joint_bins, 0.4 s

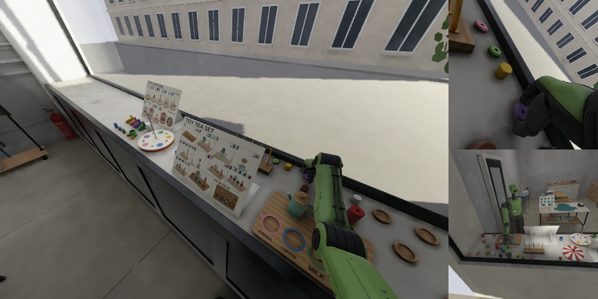R joints 50 3 52 -63 -17, 741 -201 17, 4 -21 -98, 98 19 0, 49, tips 15 15 124, 24 79 125, 6 79 125, -10 40 66. Torso joints 749. Base. Camera 130 29 599, 73 26 -63, 34 -94 0

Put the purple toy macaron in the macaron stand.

128 128 128 128 128 101 128 132 128 128 124 128 128 124 128 128 128 128 128 128 128 128
